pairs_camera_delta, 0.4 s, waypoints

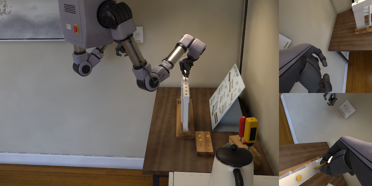R 266 -104 1788, 15 84 52, -48 -40 78, 0, tips 15 38 125, 21 52 126, 5 44 68, -12 41 60, -27 39 54. L -111 -241 2067, -10 93 34, -81 13 -58, 9, tips 15 -29 108, 22 -63 109, 5 -43 74, -11 -40 66, -27 -37 60. Base. Camera 853, -3 -93 -37

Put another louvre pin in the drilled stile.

R: position x=+1 y=+9 z=+3 thumb thumb_x=+2 thumb_y=+5 thumb_z=-2 index index_x=+0 index_y=-6 index_z=-2 middle middle_x=+0 middle_y=+0 middle_z=-1 ring ring_x=+0 ring_y=+0 ring_z=+0 little little_x=+0 little_y=+0 little_z=-1 | L: position x=+0 y=+0 z=+0 grip=+1 thumb thumb_x=+0 thumb_y=+0 thumb_z=+0 index index_x=+0 index_y=+0 index_z=+0 middle middle_x=+0 middle_y=+0 middle_z=-1 ring ring_x=+0 ring_y=+0 ring_z=-1 little little_x=+0 little_y=+0 little_z=-1 | base forward=+0 left=+0 turn_left=+0.0
